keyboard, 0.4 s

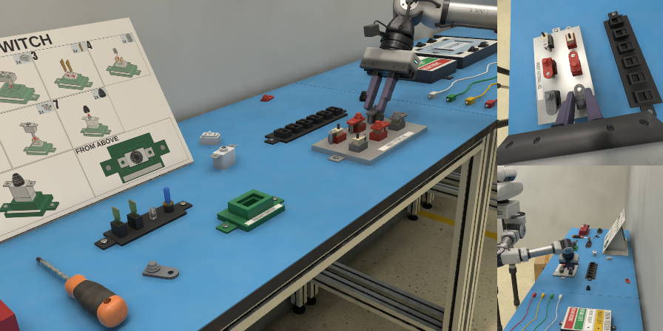R 251 330 1053, -38 82 -41, -73 1 69, 20. Base. Camera 379, -2 40 92, 100 6 0

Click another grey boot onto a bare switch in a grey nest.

> r2 z11
